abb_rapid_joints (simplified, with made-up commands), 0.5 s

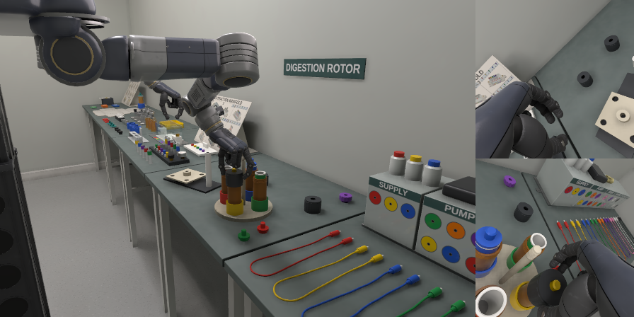R joints 11 86 -112 90 60 -94 137, 479 -86 924, 0 0 -100, 61 -79 0, 57, tips 14 10 124, 24 83 125, 6 82 125, -10 40 61, -21 39 55. L joints 91 91 -94 106 85 -49 9, 453 379 1032, 0 0 -100, -99 15 0, 23, tips 15 -28 124, 24 -66 125, 6 -66 125, -10 -40 66, -22 -39 60. Torso joints 636. Base. Camera 26 -891 1245, 48 83 -29, 87 -50 -1
T_ROB_R: MoveAbsJ [10.9,86.3,-112.4,90.3,59.7,-94.4,137.4], v10, fine, tool0;
T_ROB_R: g_MoveTo 57.1;
T_ROB_R: Set_thumb [13.9,10.3,124.0];
T_ROB_R: Set_index [24.2,82.7,125.2];
T_ROB_R: Set_middle [5.7,82.1,124.9];
T_ROB_R: Set_ring [-9.8,40.1,60.9];
T_ROB_R: Set_little [-21.3,39.1,55.3];
T_ROB_L: MoveAbsJ [90.6,91.2,-94.4,106.2,84.6,-48.6,8.9], v10, fine, tool0;
T_ROB_L: g_MoveTo 23.3;
T_ROB_L: Set_thumb [14.7,-27.8,123.8];
T_ROB_L: Set_index [23.8,-66.1,125.2];
T_ROB_L: Set_middle [6.0,-66.0,125.1];
T_ROB_L: Set_ring [-9.8,-40.0,66.2];
T_ROB_L: Set_little [-21.6,-39.4,59.6];
Set_torso [635.7];
Set_base [0.0,0.0,0.0];

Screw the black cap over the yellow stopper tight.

T_ROB_R: MoveAbsJ [28.2,94.4,-122.8,107.0,39.1,-55.7,100.7], v150, fine, tool0;
T_ROB_R: g_MoveTo 46.5;
T_ROB_R: Set_thumb [15.1,16.6,124.0];
T_ROB_R: Set_index [23.5,76.9,125.2];
T_ROB_R: Set_middle [6.8,77.7,124.9];
T_ROB_R: Set_ring [-9.8,39.9,66.3];
T_ROB_R: Set_little [-21.3,39.2,59.7];
T_ROB_L: MoveAbsJ [90.5,91.1,-94.5,106.1,84.4,-48.4,8.9], v10, fine, tool0;
T_ROB_L: g_MoveTo 22.9;
T_ROB_L: Set_thumb [14.8,-27.8,123.8];
T_ROB_L: Set_index [23.8,-65.4,125.2];
T_ROB_L: Set_middle [6.0,-66.1,125.1];
T_ROB_L: Set_ring [-9.9,-39.9,66.2];
T_ROB_L: Set_little [-21.4,-39.5,59.7];
Set_torso [636.6];
Set_base [0.1,0.1,0.0];
